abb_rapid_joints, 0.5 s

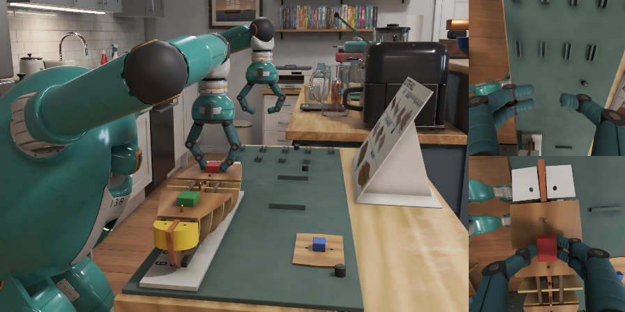R joints 128 61 -71 122 112 -92 92, 381 -81 120, 0 0 -100, 100 -1 0, 27, tips 0 -22 145, 12 22 147, -12 22 146. L joints 122 99 -72 110 -67 102 42, 434 345 164, 0 -1 -100, 100 0 0, 35, tips 0 27 129, 12 -26 131, -12 -25 131. Torso joints 381. Base. Camera 597 -1119 384, -16 96 -23, 99 16 0
T_ROB_R: MoveAbsJ [127.5,60.7,-71.1,121.8,112.1,-92.3,91.6], vmax, fine, tool0;
T_ROB_R: g_MoveTo 26.7;
T_ROB_R: Set_thumb [0.0,-22.0,145.0];
T_ROB_R: Set_index [11.5,21.6,146.5];
T_ROB_R: Set_middle [-11.5,21.9,146.0];
T_ROB_L: MoveAbsJ [122.2,98.6,-71.9,110.3,-67.3,102.3,42.4], vmax, fine, tool0;
T_ROB_L: g_MoveTo 35.0;
T_ROB_L: Set_thumb [0.0,26.6,129.5];
T_ROB_L: Set_index [11.5,-25.7,131.1];
T_ROB_L: Set_middle [-11.5,-25.3,131.0];
Set_torso [381.1];
Set_base [0.0,0.0,0.0];

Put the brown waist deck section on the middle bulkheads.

T_ROB_R: MoveAbsJ [127.5,60.7,-71.1,121.9,112.0,-92.3,91.6], vmax, fine, tool0;
T_ROB_R: g_MoveTo 42.5;
T_ROB_R: Set_thumb [0.0,-30.4,145.0];
T_ROB_R: Set_index [11.5,30.0,146.6];
T_ROB_R: Set_middle [-11.5,29.8,146.1];
T_ROB_L: g_MoveTo 35.1;
T_ROB_L: Set_thumb [0.0,26.9,129.5];
T_ROB_L: Set_index [11.5,-25.2,131.0];
T_ROB_L: Set_middle [-11.5,-24.7,130.9];
